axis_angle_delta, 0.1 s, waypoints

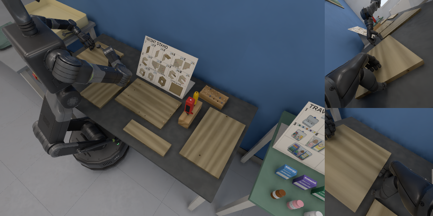R 398 161 22, -27 24 -93, 92 36 -17, 30, tips 15 14 124, 14 75 125, 6 43 74, -10 40 66, -22 39 60. L 369 450 27, 6 -31 -95, -18 93 -31, 49, tips 14 -10 125, 21 -74 125, 4 -74 125, -12 -75 122, -27 -77 109. Base. Camera -107 -928 1050, 40 40 -83, 71 -70 0

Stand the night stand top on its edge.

right position: -0.6 1.0 -0.1; rotation: 0.55 0.35 0.76 2.0; gripper: 3.8; thumb: 0.0 -0.1 0.0; index: 0.6 1.6 0.1; middle: 0.0 0.0 0.0; ring: 0.0 0.1 0.0; little: 0.0 0.0 -0.1
left position: 0.3 -1.2 0.6; rotation: -0.96 -0.11 -0.26 1.9; gripper: 3.4; thumb: 0.4 -3.7 -0.8; index: 0.0 0.0 0.0; middle: 0.0 0.0 0.0; ring: 0.0 0.0 0.0; little: 0.0 0.0 0.0
base: 0.0 0.0 0.0
